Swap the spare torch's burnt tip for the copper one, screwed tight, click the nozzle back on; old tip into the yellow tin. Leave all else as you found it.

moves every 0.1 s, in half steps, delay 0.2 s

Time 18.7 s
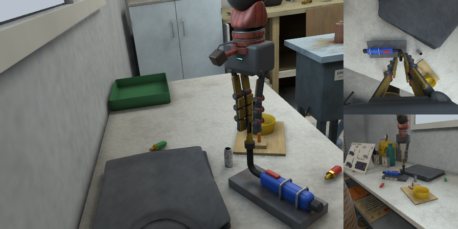C523 R534584409500600500444500583020e612449438

hold
hold
hold
hold
hold
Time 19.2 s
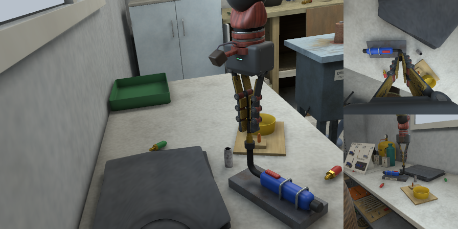C523 R534584409500600500444500583008e612449438

hold
hold
hold
hold
hold
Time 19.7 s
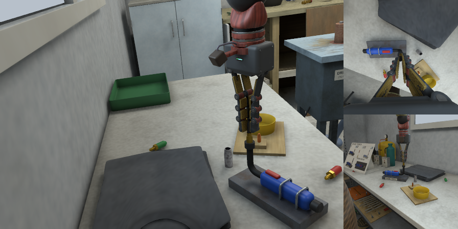C523 R534584409500600500444500583007e612449438

R500496502500476500500
R500496502500448500500
R498496504500418502500
R496496504500396502500
R494496502500386500500
